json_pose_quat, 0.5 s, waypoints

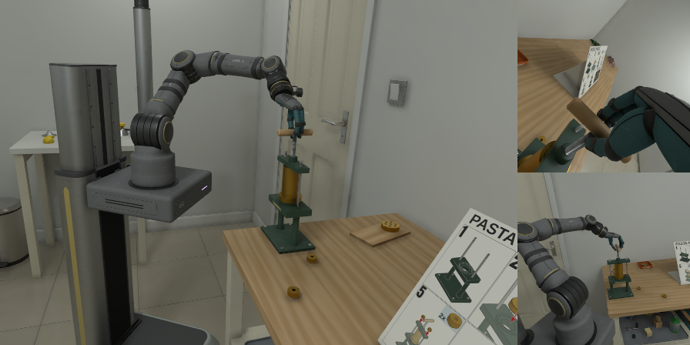R 482 21 314, 14 -18 -97, 56 -80 23, 14, tips 13 24 104, 20 51 105, 5 51 105. Base. Camera 649 -935 503, -25 92 -30, 96 28 5
{"arm": {"position": [0.482, 0.021, 0.314], "rotation": [0.107, 0.947, 0.302, 0.040], "gripper": 0.014, "thumb": [0.013, 0.024, 0.104], "index": [0.020, 0.051, 0.105], "middle": [0.005, 0.051, 0.105]}, "base": [0.000, 0.000, 0.000]}

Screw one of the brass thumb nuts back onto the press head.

{"arm": {"position": [0.482, 0.020, 0.362], "rotation": [0.107, 0.947, 0.301, 0.040], "gripper": 0.044, "thumb": [0.013, 0.011, 0.104], "index": [0.020, 0.067, 0.105], "middle": [0.005, 0.067, 0.105]}}
